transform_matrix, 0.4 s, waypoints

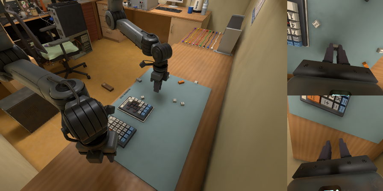R 348 -270 100, 0 0 -100, 87 49 0, 28. L 320 151 54, 0 0 -100, -4 100 0, 16. Base. Camera 526 -348 537, -35 61 -71, 85 52 2
right matrix: -0.494 0.869 -0.001 0.348 0.869 0.494 0.004 -0.270 0.004 0.001 -1.000 0.100; gripper: 0.028
left matrix: -0.999 -0.040 -0.002 0.320 -0.040 0.999 -0.001 0.151 0.002 0.000 -1.000 0.054; gripper: 0.016
base: 0.000 0.000 0.000

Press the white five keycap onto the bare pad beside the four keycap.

left matrix: -0.735 -0.678 -0.001 0.302 -0.678 0.735 -0.001 0.087 0.001 0.000 -1.000 0.068; gripper: 0.010
